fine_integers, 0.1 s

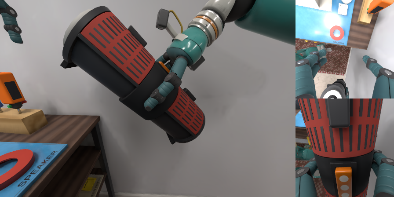R 412 -48 1006, 1 69 -72, 100 -1 0, 104, tips 0 -62 146, 12 59 147, -12 59 147. L 472 257 1122, 0 0 -100, 100 -10 0, 91, tips 0 55 146, 12 -53 147, -12 -53 147. Base. Head -9 23. Camera 200 -15 1078, 91 -15 -39, -16 -99 0
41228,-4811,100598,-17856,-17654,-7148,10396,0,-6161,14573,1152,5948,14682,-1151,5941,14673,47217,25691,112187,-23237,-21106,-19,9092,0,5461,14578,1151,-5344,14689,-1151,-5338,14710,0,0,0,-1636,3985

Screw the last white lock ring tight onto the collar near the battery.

41236,-4884,100835,-17868,-17665,-7138,8908,0,-2468,14471,1151,2741,14683,-1151,2838,14665,47221,25692,112198,-23238,-21108,-21,9095,0,5466,14579,1151,-5394,14682,-1151,-5301,14713,405,100,110,-1636,3982
